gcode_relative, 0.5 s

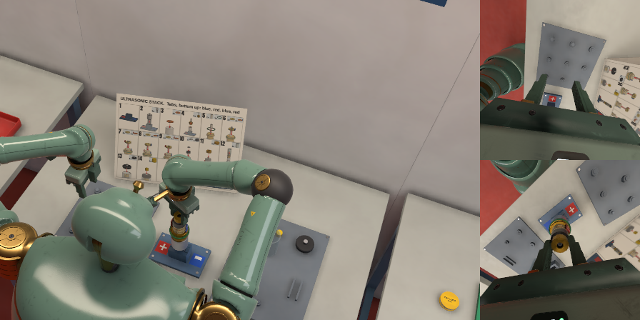R 405 -5 230, 0 1 -100, 41 91 0, 31. L 402 279 224, 0 0 -100, 100 -2 0, 50. Base. Camera -391 -360 1641, 59 15 -79, 33 -94 7

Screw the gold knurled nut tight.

T1 G91 G1 X0.2 Y0.3 Z-0.4 A-0.5 B0.0 C-14.3 S25.7
